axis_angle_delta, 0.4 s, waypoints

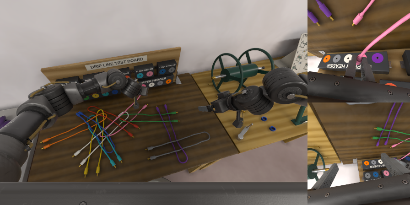R 481 -271 215, 51 24 -82, -43 90 -1, 110. L 644 73 115, 59 -14 -80, 23 97 0, 13. Base. Head 0 54. Camera 123 0 725, 58 0 -81, 0 -100 0

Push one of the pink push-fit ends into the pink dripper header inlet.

right position: 0.0 0.0 0.0
left position: 1.2 -1.1 -0.7; rotation: 0.00 -0.02 1.00 18.0; gripper: 0.0
base: 0.0 0.0 0.0
